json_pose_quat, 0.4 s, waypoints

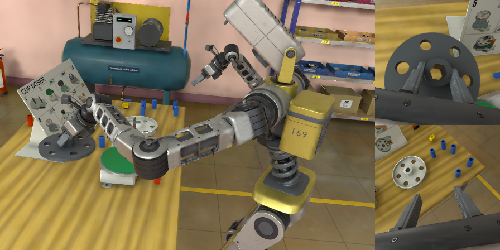R 479 -260 242, 67 6 -74, 9 -100 0, 60. L 595 387 170, 63 6 -77, 9 -100 0, 44. Base. Camera -235 1090 761, 43 -79 -44, -85 -52 9
{"right": {"position": [0.479, -0.260, 0.242], "rotation": [0.016, -0.933, -0.042, -0.357], "gripper": 0.060}, "left": {"position": [0.595, 0.387, 0.170], "rotation": [0.017, -0.940, -0.042, -0.337], "gripper": 0.044}, "base": [0.000, 0.000, 0.000]}

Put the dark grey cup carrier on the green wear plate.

{"right": {"position": [0.478, -0.261, 0.242], "rotation": [0.016, -0.933, -0.042, -0.358]}, "left": {"position": [0.508, 0.271, 0.217], "rotation": [0.004, -0.940, -0.014, -0.342], "gripper": 0.034}}
